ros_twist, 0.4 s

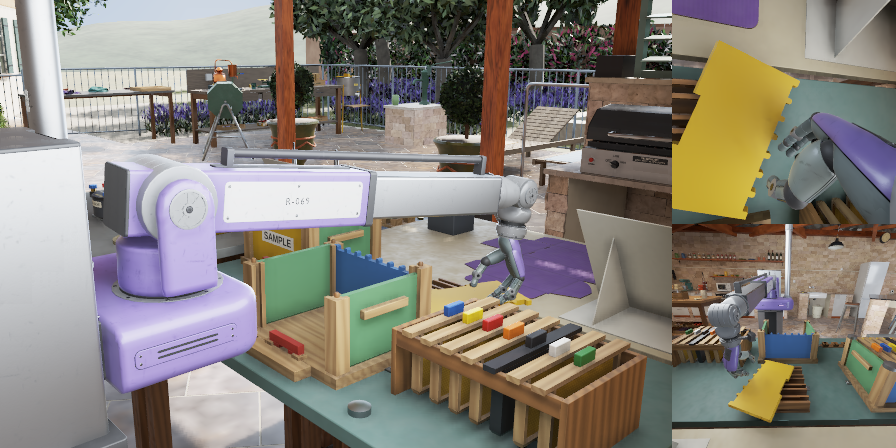R 790 -20 876, -58 40 -71, 53 -48 -70, 38, tips 15 21 122, 21 74 123, 4 74 123, -13 75 119, -27 76 107. Base. Camera -372 -888 1398, 62 74 -25, 76 -65 0

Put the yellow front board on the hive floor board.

twist: {linear: {x: 0.001, y: -0.022, z: -0.011}, angular: {x: 0.20, y: 0.13, z: -0.71}}
gripper: {position: 0.038}
thumb: {thumb_x: 0.000, thumb_y: 0.000, thumb_z: 0.000}
index: {index_x: 0.000, index_y: 0.000, index_z: 0.000}
middle: {middle_x: 0.000, middle_y: 0.000, middle_z: 0.000}
ring: {ring_x: 0.000, ring_y: 0.000, ring_z: 0.000}
little: {little_x: 0.000, little_y: 0.000, little_z: 0.000}
cmd_vel: {linear: {x: 0.000, y: 0.000}, angular: {z: 0.000}}
